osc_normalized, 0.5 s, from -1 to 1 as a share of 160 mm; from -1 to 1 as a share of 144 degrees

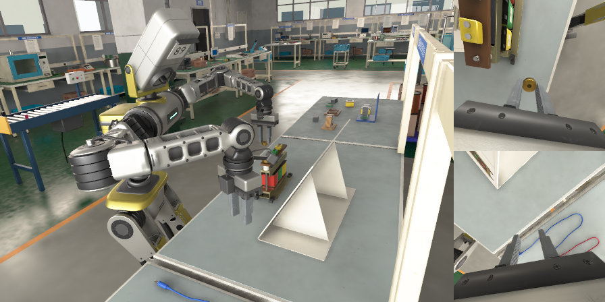R 382 -371 191, 0 0 -100, 68 -73 0, 38. L 416 273 148, 0 0 -100, -92 39 0, 27. Base. Camera 468 -997 612, -16 91 -37, 99 15 -6

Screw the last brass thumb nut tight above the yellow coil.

[0.000, 0.000, 0.000, 0.000, 0.000, 0.000, 0.31, 0.379, -0.361, 0.268, -0.001, -0.002, 0.111, 0.69, 0.000, 0.000, 0.000]
